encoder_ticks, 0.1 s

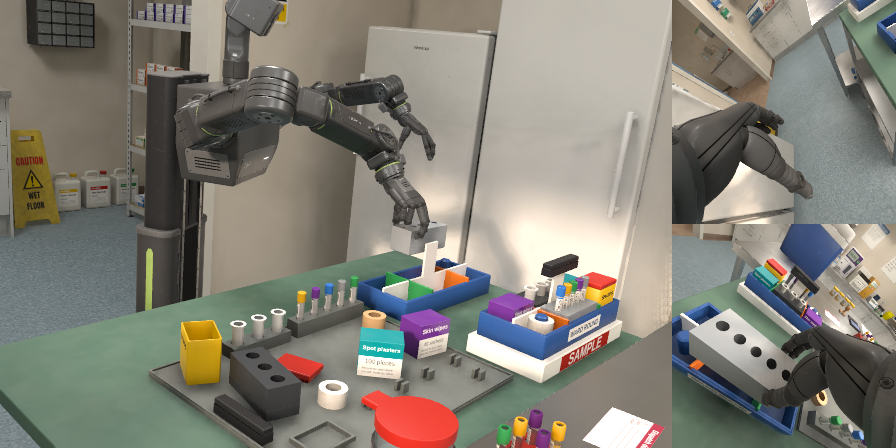R joints 117 38 -124 108 66 -69 105, 564 -175 151, 3 7 -100, 89 -46 0, 49, tips 13 5 105, 21 67 105, 5 66 105, -8 35 47, -18 35 42. L joints 132 87 -117 123 78 -72 37, 457 359 229, 0 0 -100, -100 0 0, 81, tips 13 10 103, 18 -89 104, 3 -90 105, -11 -90 102, -24 -88 86. Torso joints 725. Base. Camera 815 -1620 552, -27 93 -27, 95 30 9
3376,2483,642,3282,2795,1264,3240,49,13,5,105,21,67,105,5,66,105,-8,35,47,-18,35,42,3550,3037,720,3442,2937,1233,2474,81,13,10,103,18,-89,104,3,-90,105,-11,-90,102,-24,-88,86,725,0,0,2048

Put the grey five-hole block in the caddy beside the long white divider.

3320,2482,634,3281,2731,1281,3279,34,15,45,95,19,47,101,5,47,99,-8,35,47,-18,35,42,3550,3038,719,3443,2936,1233,2474,81,13,10,103,18,-89,104,3,-90,105,-11,-90,102,-24,-88,86,725,0,0,2048
